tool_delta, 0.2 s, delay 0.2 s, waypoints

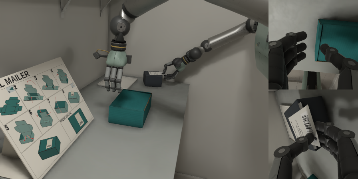R 229 393 1475, -71 66 22, 63 75 -20, 0, tips 0 -7 143, 23 10 147, 0 10 144, -23 24 147. L -55 298 876, -3 100 0, 21 1 98, 26, tips 0 23 145, 23 -21 147, 0 -21 146, -23 -21 146. Base. Camera 1325, 2 33 94, 100 -7 0

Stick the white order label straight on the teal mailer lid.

R500478480500500500500t500507497i500499500m500492497r500500500 L500501500500500500499t500500500i500500500m500500500r500500500 B500500500
